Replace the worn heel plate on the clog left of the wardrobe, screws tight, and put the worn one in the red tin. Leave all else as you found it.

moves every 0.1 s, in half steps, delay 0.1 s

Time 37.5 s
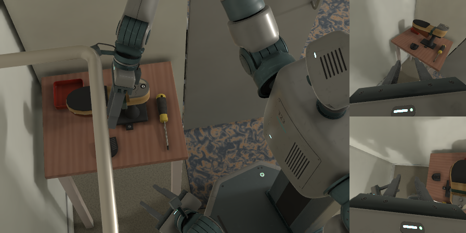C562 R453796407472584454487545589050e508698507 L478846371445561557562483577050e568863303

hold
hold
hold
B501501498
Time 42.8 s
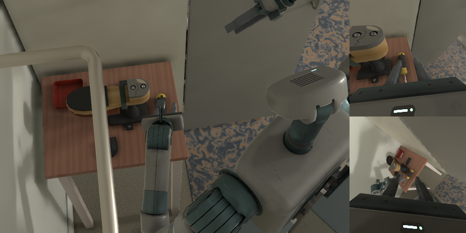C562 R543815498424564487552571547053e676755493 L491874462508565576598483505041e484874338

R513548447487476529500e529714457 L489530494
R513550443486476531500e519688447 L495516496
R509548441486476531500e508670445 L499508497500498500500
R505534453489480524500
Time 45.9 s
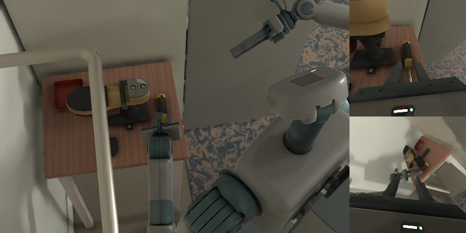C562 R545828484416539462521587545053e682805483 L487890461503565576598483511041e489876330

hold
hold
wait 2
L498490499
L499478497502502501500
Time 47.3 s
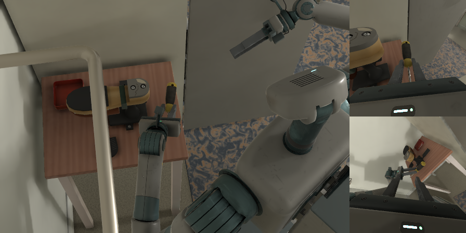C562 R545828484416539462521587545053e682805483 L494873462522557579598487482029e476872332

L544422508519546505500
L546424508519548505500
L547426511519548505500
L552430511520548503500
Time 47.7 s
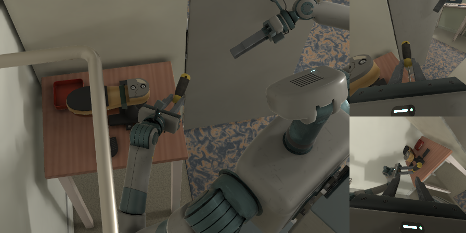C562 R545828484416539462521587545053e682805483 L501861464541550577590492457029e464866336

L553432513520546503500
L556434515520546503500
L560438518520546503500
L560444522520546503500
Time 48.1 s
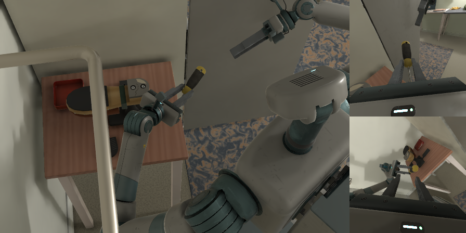C562 R545828484416539462521587545053e682805483 L509851467558543569576500435029e456860344

L560452527518546504500
L557454530518544504500
L550454527518542504500
L537454522516538504500
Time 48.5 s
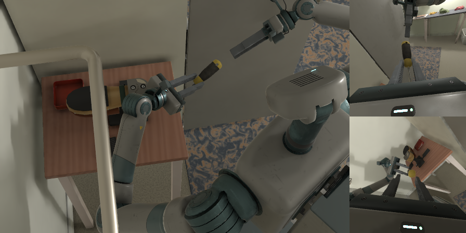C562 R545828484416539462521587545053e682805483 L519843471573539556558509419029e453855357

L522464515512526502500
hold
hold
hold
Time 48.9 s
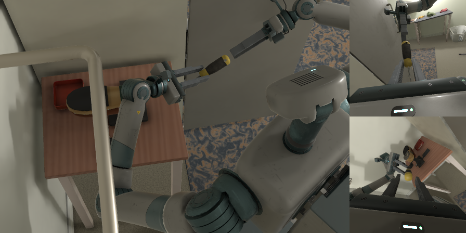C562 R545828484416539462521587545053e682805483 L522838474580537547545514412029e453851367

hold
hold
R490506492
R476514485
R462522477499500502500
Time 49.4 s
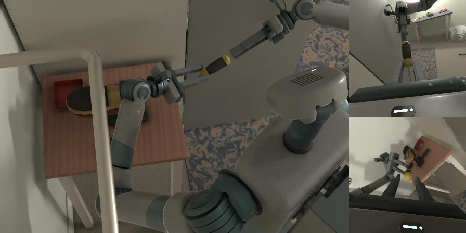C562 R544828484416539462521587545053e682805483 L523838474580537547545515412029e453851367

R452526474
R447526472
R445524471
R445522471
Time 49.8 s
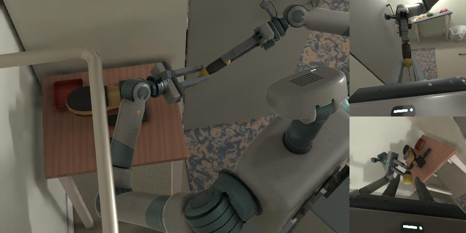C562 R537833480416539462520587544053e677810486 L523838474580537547545515412029e453851367

R447522472
R455518477
R468512482
R483506489
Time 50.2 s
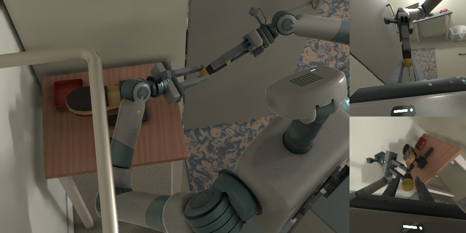C562 R528836477416538462520587544053e669818488 L523838474580537547545515412029e453851367

hold
hold
R499498497500500500460
R499498497500500500460
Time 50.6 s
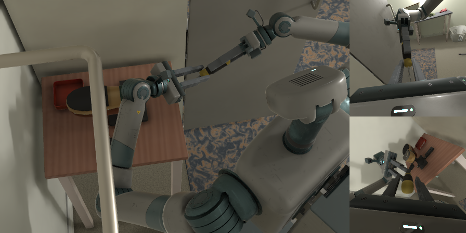C562 R527837476416539462520587544047e667820489 L523838474580536547545515412029e453851367

R499498497500500500468
hold
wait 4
L501498496501500498521
hold
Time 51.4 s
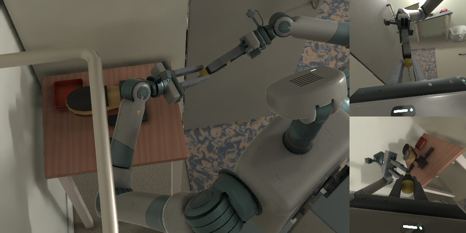C562 R527837476416539462520587544031e667820489 L522838474580537548545515412029e453851367

hold
hold
L494496493
L481492487
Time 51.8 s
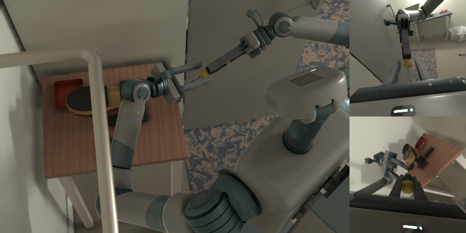C562 R527837476416539462520587544031e667820489 L523838474580536548546514412050e453851367

R487502489502502494500 L460482475
R464510476508502484500 L437470464499496502500e468484467
R438508460512504473500e400538544 L419464455495488502500
R423492448516504463500e353550558 L407464453490478503500
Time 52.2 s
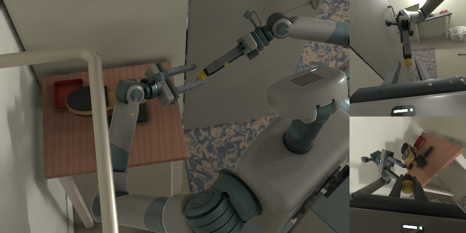C562 R524838474418543463524586546031e665821490 L516835471580536548546514413050e450850364

R416472443517504459500 L403470451486470503500
R420454447517504459500 L400478452486466503500
R423442450517504459500 L398486452486464503500
R425432455518504458500 L395494450483462505500
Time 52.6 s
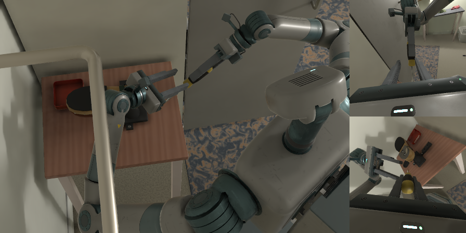C562 R511835466429563469543574552031e639828500 L501831463571541557560509420050e442846353

R425426460519504456500 L391500449483460505500
R423422467519502454500 L388508450482460504500
R422422473519502454500 L386516451482458504500
R421422483520502452500 L387524458482458504500
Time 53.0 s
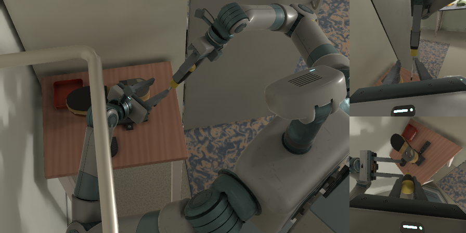C562 R499824460446581477560556557031e600819510 L483832456556549567575504434050e436841339

R422424492520502452500e310344496 L390534463483458506500
R421428505520502452500e340326488 L403542479483460506500
R421434518521504455500e367310478 L419550494485462505500
R421444530521504455500e388314469 L448540502488472504500e505508491
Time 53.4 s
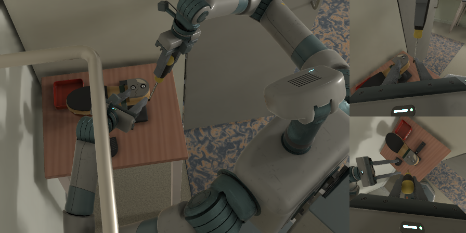C562 R486813459471595487572531562031e568796511 L466837451539557573588501453050e433838327

R423452542520504456500e398326454 L473526503
R437468543516504461500e418356450
R452484538512502473500e441394457
R471500526508502484500e469436474
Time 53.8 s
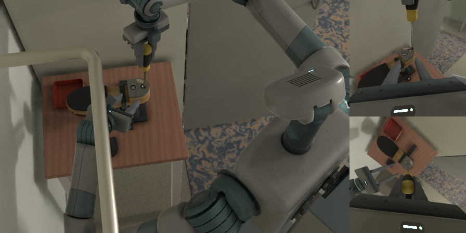C562 R474807465495600497578505562031e550768505 L461842451531560574592500461050e434839326

R488510515e488462487
R498510506
hold
hold
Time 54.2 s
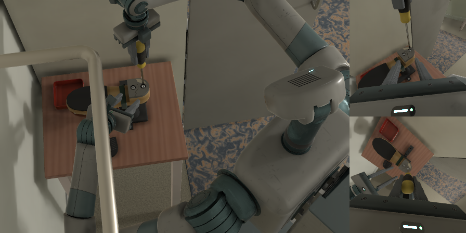C562 R471808467500600500579500562031e547759502 L461842451531560574592500461050e434839326

hold
hold
R504498500
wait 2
R506498502 L504498501
R508498503 L506498502
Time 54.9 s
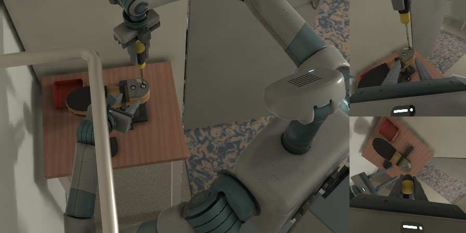C562 R471808467500600500579500562031e547759502 L461842451531560574592500461050e434839326

hold
hold
hold
hold
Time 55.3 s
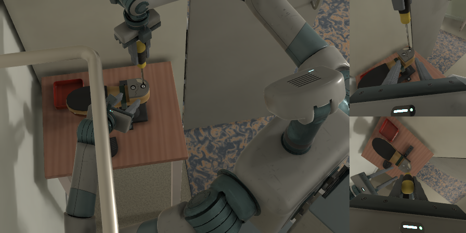C562 R472808468500600500579500562031e547759502 L461842452531560574592500461050e434839326

R504508500
R504518500499508502500
R504520500499546502500
R504512501501590503500
R502504501502626501500
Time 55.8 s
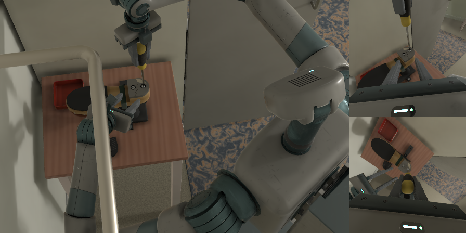C562 R472811468500600500582501557031e548760503 L461842452531560574592500461050e434839326

R502500501500636500500e499486497
R502506501500604500500
R504512501500554500500
R504512500502482501500
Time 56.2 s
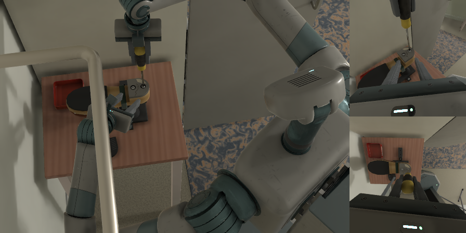C562 R472812468499600500600501495031e548759502 L461842452531560574592500461050e434839326

R504510500500422500500
R504510500500384500500
R504510501501364498500
R504510501501358498500
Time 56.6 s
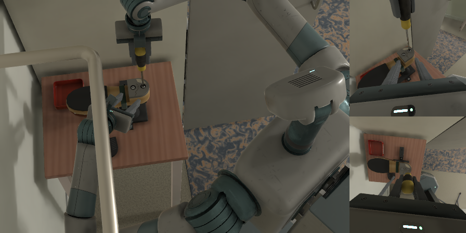C562 R472812468498600500598502517031e548760503 L461842451531560574592500461050e434839326

R504508501501356498500e494514498
R504508500500356500500e494512498
R504508500500356500500e494510498
R504508500502356501500e500500500
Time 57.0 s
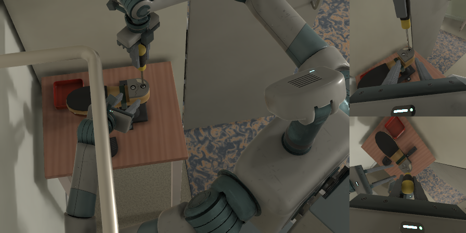C562 R472812468499600499559501581031e548762503 L461842451531560574592500461050e434839326

R504508500502356501500e499486497
R504508500502356501500e497488497
R504508501500356500500e498502499
R504510501501356498500e494510498
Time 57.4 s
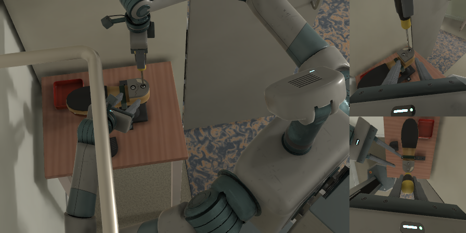C562 R472812468499600499486501599031e548760503 L461842452531560574592500461050e434839326

R504510501501356498500e492514497
R504510500502356501500e492516497
R504510500500354500500e494516498
R504510501500354500500e497492497
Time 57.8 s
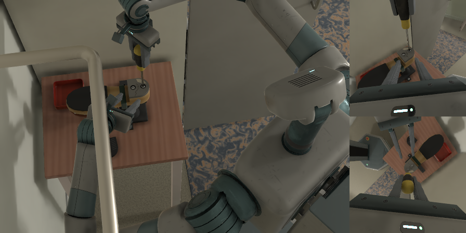C562 R472812468500600499421501562031e548760502 L461842451531560574592500461050e434839326

R504510501500354500500e499486497
R504510501500356500500e500494500
R504510500500356500500e496504499
R504510501500356500500
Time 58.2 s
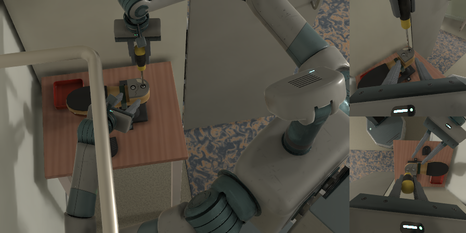C562 R472812468501600500401501488031e548759502 L461841451531560574592500461050e434839326

R504510500500356500500
R504510501500356500500
R504510500500356500500
R504510500500356500500e497518501
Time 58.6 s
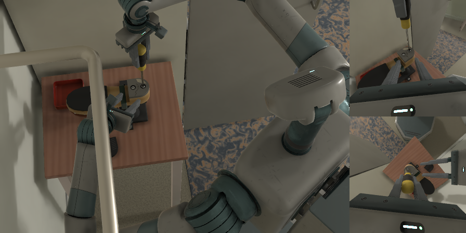C562 R472812468501600501437501422031e547760502 L461842452531560574592500461050e434839326

R504508500501362498500e496510499
R504500500501398498500
R504494500501448498500
R504492500501520498500e499488497
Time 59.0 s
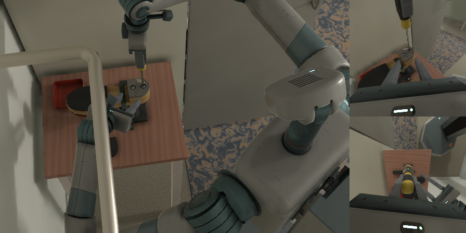C562 R472812468500600501504501400031e547761502 L461842451531560574592500461050e434839326

R504492500500580500500e503464497
R504492500500622500500e502456494
R504494500500642500500e502462494
R504496500500650500500
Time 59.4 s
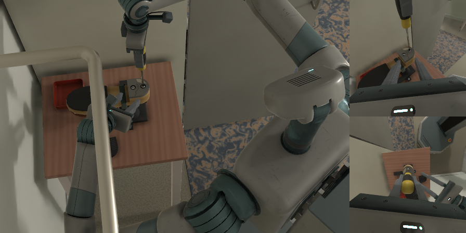C562 R472811468500600501478501402031e548757502 L461842452531560574592500461050e434839326

R503498499500652500500
R503498499500652500500e501486498
R503498499500652500500
R504496500500652500500
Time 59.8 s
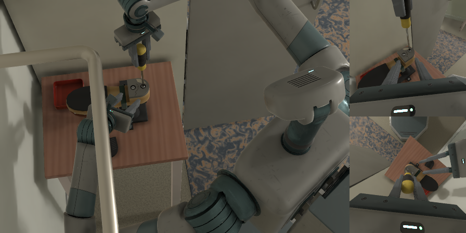C562 R472811468501600500414501449031e549754502 L461842452531560574592500461050e434839326

R504498500500652500500e501480496
R504498500500652500500
R503498499500652500500
R503496499500652500500e503480497
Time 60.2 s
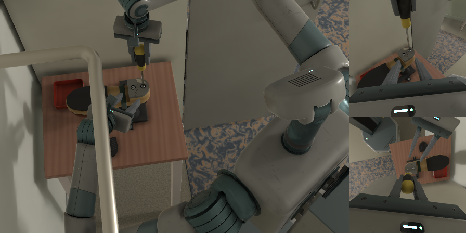C562 R472811468501600500404501529031e549751502 L461842452531560574592500461050e434839326

R503498499500652500500
R503498499500650500500
R502498501500648500500
R504498501500648500500
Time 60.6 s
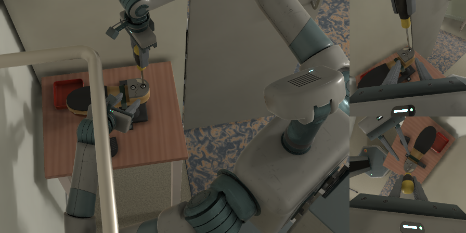C562 R472811468500600499457501590031e550747501 L461842452531560574592500461050e434839326

R504498500500650500500
R504498500500650500500
R504498500500652500500e501474492
R502498501500652500500
